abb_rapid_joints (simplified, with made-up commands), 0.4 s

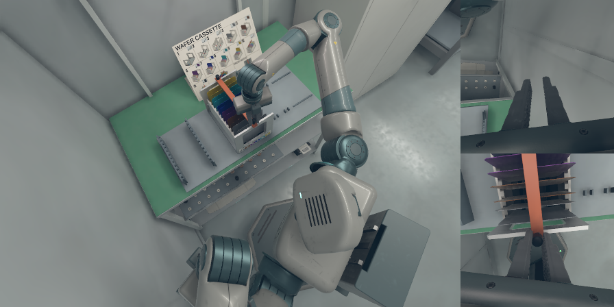R joints 110 56 -86 134 -67 97 119, 413 -253 1090, 0 0 -100, -64 -77 0, 17. L joints 12 141 52 136 -36 95 -124, 248 287 1304, 24 37 -90, 6 92 39, 20. Torso joints 686. Base. Camera 147 148 1948, 29 -25 -92, -83 -54 -12
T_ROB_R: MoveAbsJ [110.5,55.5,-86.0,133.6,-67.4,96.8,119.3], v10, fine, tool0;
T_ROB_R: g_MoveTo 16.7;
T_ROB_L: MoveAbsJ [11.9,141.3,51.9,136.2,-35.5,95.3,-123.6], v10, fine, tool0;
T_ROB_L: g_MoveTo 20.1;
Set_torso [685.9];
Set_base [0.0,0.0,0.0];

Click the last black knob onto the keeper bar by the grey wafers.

T_ROB_R: MoveAbsJ [109.6,55.6,-86.4,134.0,-68.4,96.4,119.4], v20, fine, tool0;
T_ROB_R: g_MoveTo 0.0;
Set_base [0.1,0.1,0.0];
